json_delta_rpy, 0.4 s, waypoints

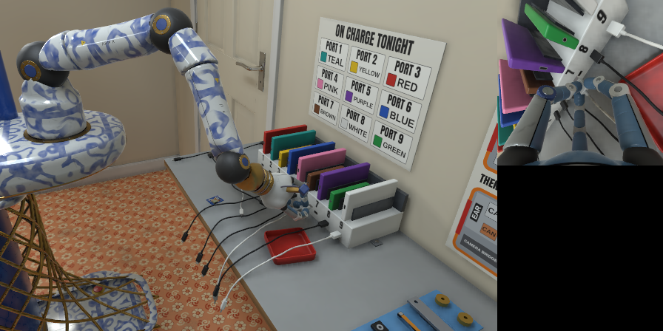R 575 -401 838, 79 0 -62, -62 0 -79, 7, tips 0 -5 145, 14 7 146, -13 6 146. Base. Camera 78 -1019 1367, 42 77 -47, 89 -46 4

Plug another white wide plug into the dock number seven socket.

{"arm": {"position": {"x": 10.5, "y": 0.4, "z": -27.9}, "rotation": {"roll": 0.1, "pitch": -0.5, "yaw": 0.2}, "grip": 0.00, "thumb": {"thumb_x": 0.0, "thumb_y": 3.0, "thumb_z": -1.0}, "index": {"index_x": -14.9, "index_y": -4.2, "index_z": -7.0}, "middle": {"middle_x": 15.0, "middle_y": -4.0, "middle_z": -7.0}}}
